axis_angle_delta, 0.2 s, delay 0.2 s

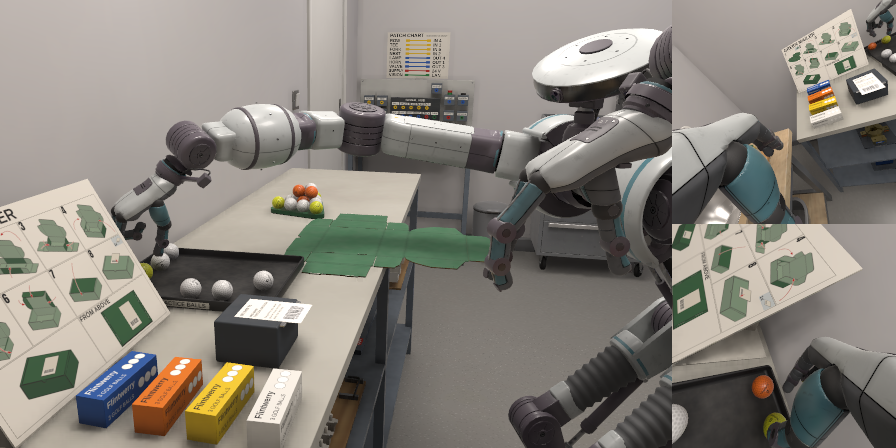R 1060 -179 88, 6 -21 -98, 95 31 -1, 31, tips 22 23 154, 22 93 155, 9 54 93. L 518 521 278, 0 0 -100, -100 0 0, 119, tips 21 14 152, 30 -130 154, 6 -130 154. Base. Camera 862 1070 494, -17 -95 -28, -98 18 1

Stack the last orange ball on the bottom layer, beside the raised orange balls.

right position: 3.0 3.8 -1.9; rotation: -0.80 -0.59 0.01 1.6; gripper: 3.1; thumb: 0.0 0.0 0.0; index: 0.0 0.0 0.0; middle: 0.0 0.0 0.0
left position: 0.0 0.0 0.0; rotation: -0.95 -0.31 -0.03 0.2
base: 0.0 0.0 0.0
